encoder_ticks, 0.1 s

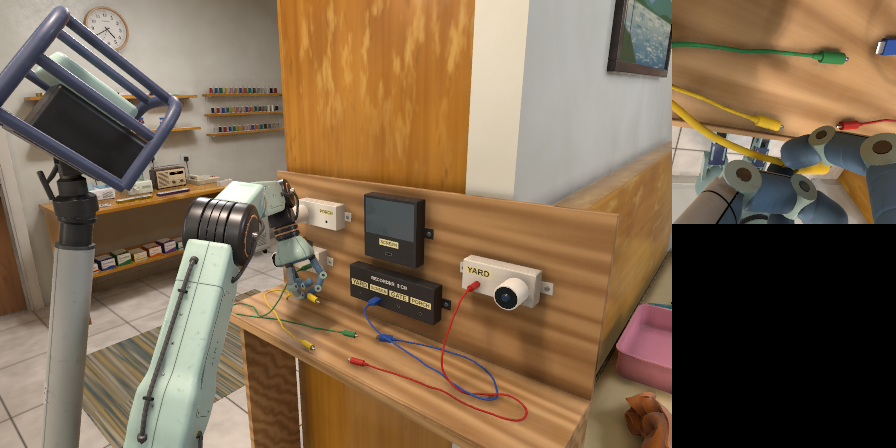R joints -36 18 70 -25 94 134, 462 203 945, 1 -37 -93, -12 -92 36, 15, tips 0 28 103, 9 2 132, -9 2 132. Torso joints 53. Base. Camera -190 -503 1393, 71 66 -27, 68 -74 -3
1634,2255,2846,1758,3113,3577,15,0,28,103,9,2,132,-9,2,132,53,0,0,2048

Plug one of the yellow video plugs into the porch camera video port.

1608,2219,2855,1739,3092,3493,1,0,28,103,1,2,127,-1,2,127,53,0,0,2048
